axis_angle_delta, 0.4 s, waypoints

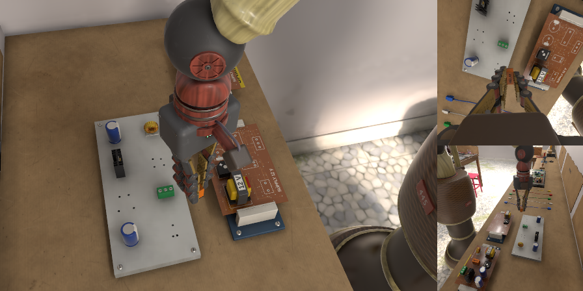R 620 19 125, 2 0 -100, -83 -55 -1, 13. Camera 638 355 676, -8 -59 -80, -100 5 7

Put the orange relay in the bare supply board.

position: -6.4 -5.5 0.1; rotation: -0.01 0.02 1.00 42.7; gripper: 0.9
